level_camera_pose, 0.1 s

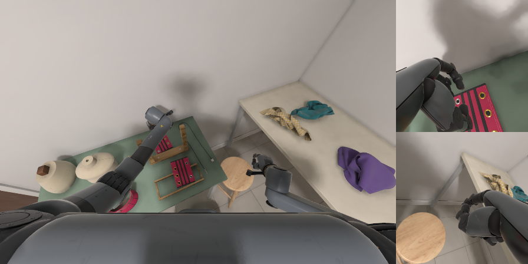R 295 668 234, 0 100 -1, 31 0 95, 0, tips 35 77 95, 29 110 121, 6 40 65, -13 38 59. L -247 698 487, 12 98 -14, 69 -18 -70, 15, tips 17 -24 108, 26 -68 109, 6 -44 75, -13 -41 67. Head 0 56. Camera 1576, 0 83 56, 100 0 0
R574667309500600499531500595000t500500500i500500500m500500500r500500500 L438674372512598486569482430015t500500500i500500500m500500500r500500500 E500500

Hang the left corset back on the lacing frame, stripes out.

Ri500500499m500500501 L438677373512598486569482430015t500501500i500501500
